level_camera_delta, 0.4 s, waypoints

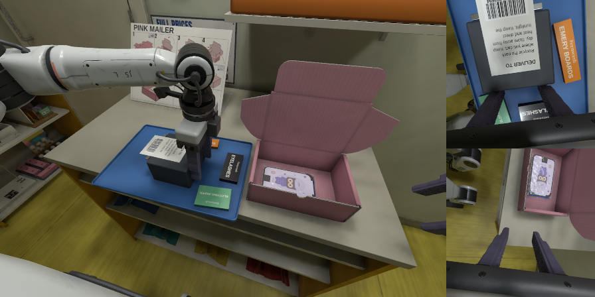R 328 268 134, -10 95 29, 27 -25 93, 50. L -58 376 316, -4 100 1, 28 0 96, 70. Base. Head 16 45. Camera 1218, 0 71 71, 100 0 0

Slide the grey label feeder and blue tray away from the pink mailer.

R499500500500500500500 L435500538500501501500 B500500500 E499500
